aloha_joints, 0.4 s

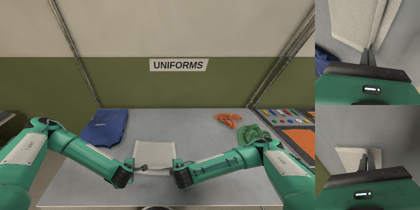R joints 56 35 -110 127 16 -86 15, 384 -107 831, 47 0 -89, -88 -2 -47, 4. L joints 73 35 -129 129 -163 77 30, 387 152 832, 47 0 -89, -88 -2 -47, 3. Torso joints 736. Base. Head 0 40. Camera 140 0 1537, 76 0 -64, 0 -100 0
[1.268, 0.609, -2.255, 2.254, -2.839, 1.352, 0.524, 0.03, 0.980, 0.608, -1.926, 2.218, 0.271, -1.495, 0.258, 0.04, 0.736, 0.000, 0.000, 0.000, 0.001, 0.697]

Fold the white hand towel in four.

[1.255, 0.590, -2.286, 2.271, -2.869, 1.382, 0.567, 0.00, 0.959, 0.600, -1.963, 2.239, 0.227, -1.523, 0.296, 0.00, 0.735, 0.000, 0.000, 0.000, 0.000, 0.697]
